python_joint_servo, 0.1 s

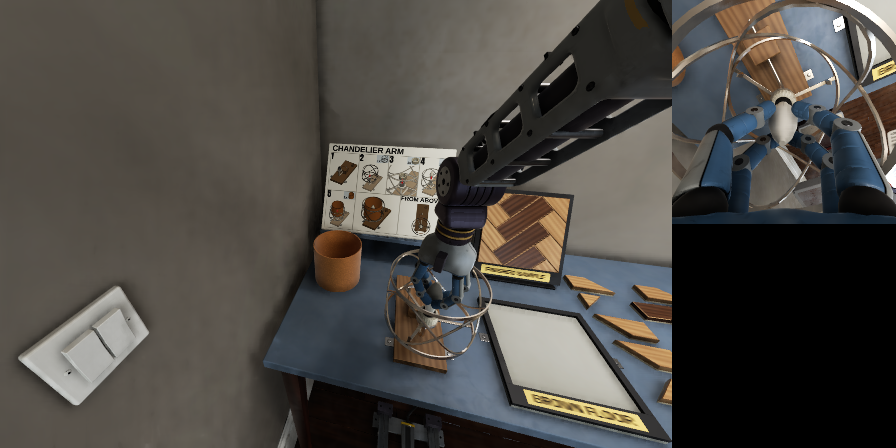R joints -13 12 123 0 45 128, 691 96 194, 0 0 -100, -41 -91 0, 17, tips 20 -16 146, 18 16 146, -18 8 144, -18 -6 145. Torso joints 416. Base. Camera 296 211 590, 83 20 -53, 23 -97 0
arm.servo_j([-0.228, 0.211, 2.143, 0.001, 0.785, 2.226])
arm.gripper.move(0.017)
arm.move_thumb(0.020, -0.016, 0.146)
arm.move_index(0.018, 0.016, 0.146)
arm.move_middle(-0.018, 0.008, 0.144)
arm.move_ring(-0.018, -0.006, 0.145)
torso.move(0.416)
base.move(0.000, 0.000, 0.000)

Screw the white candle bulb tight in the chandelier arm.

arm.servo_j([-0.225, 0.213, 2.137, 0.002, 0.785, 2.224])
arm.gripper.move(0.022)
arm.move_thumb(0.019, -0.021, 0.146)
arm.move_index(0.018, 0.021, 0.146)
arm.move_middle(-0.018, 0.014, 0.145)
arm.move_ring(-0.018, -0.014, 0.145)
